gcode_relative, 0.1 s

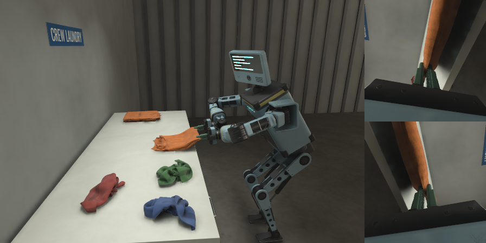R 566 -93 880, 99 3 -14, 14 0 99, 8. L 568 98 880, 99 -1 -13, -13 0 -99, 8. Base. Camera 747 1676 1489, -4 -95 -29, -100 5 -2

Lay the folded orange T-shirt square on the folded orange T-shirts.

T1 G91 G1 X3.9 Y-0.3 Z11.4 A0.0 B0.9 C0.0 S0.0
T2 G91 G1 X4.4 Y-0.2 Z11.3 A0.0 B0.9 C0.0 S0.3
